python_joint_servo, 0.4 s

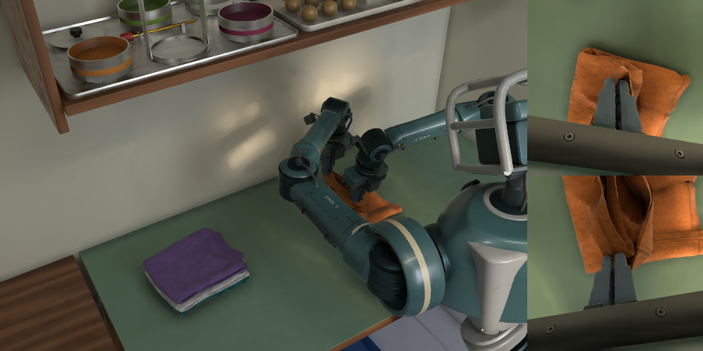R joints 100 6 -99 91 -96 78 -102, 466 61 100, 28 3 -96, 15 -99 1, 3. L joints 93 13 -91 60 -94 86 56, 605 78 103, 14 2 -99, 14 -99 0, 3. Torso joints 312. Base. Camera -584 703 1075, 76 -28 -59, -37 -93 -4
right.servo_j([1.752, 0.096, -1.735, 1.587, -1.676, 1.366, -1.785])
right.gripper.move(0.003)
left.servo_j([1.622, 0.230, -1.592, 1.052, -1.642, 1.503, 0.969])
left.gripper.move(0.003)
torso.move(0.312)
base.move(0.000, 0.000, 0.000)

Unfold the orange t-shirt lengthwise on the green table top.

right.gripper.move(0.005)
left.servo_j([1.624, 0.229, -1.591, 1.051, -1.642, 1.505, 0.968])
left.gripper.move(0.005)
base.move(-0.010, 0.063, 0.001)
